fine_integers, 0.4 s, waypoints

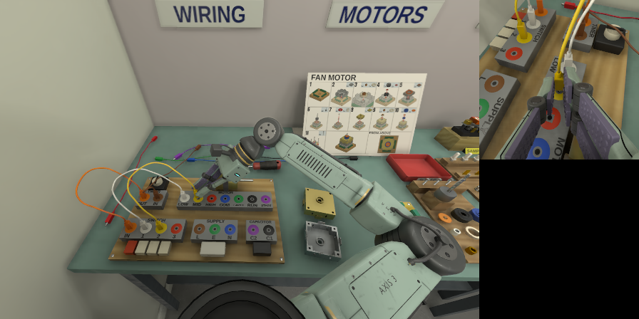R 569 117 72, -25 74 -63, 95 32 0, 10. Base. Camera 239 2 504, 73 2 -69, 2 -100 0
56923,11719,7212,-13641,-18991,-6556,1006,0,0,0

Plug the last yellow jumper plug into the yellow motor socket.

56922,11708,6646,-13648,-19014,-6554,20,3,12,3
